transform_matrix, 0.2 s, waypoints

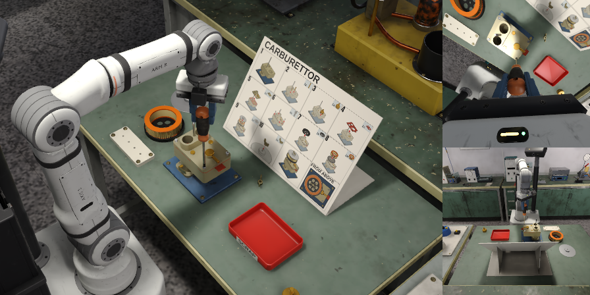R 385 40 280, -1 0 -100, 68 -73 -1, 31. Base. Camera -184 -829 1292, 40 55 -73, 81 -58 0
matrix: 0.731 0.683 -0.008 0.385 0.683 -0.731 0.000 0.040 -0.006 -0.006 -1.000 0.280; gripper: 0.031
base: 0.000 0.000 0.000

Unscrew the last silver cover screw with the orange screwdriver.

matrix: 0.266 0.964 -0.007 0.384 0.964 -0.267 -0.005 0.042 -0.006 -0.006 -1.000 0.278; gripper: 0.000
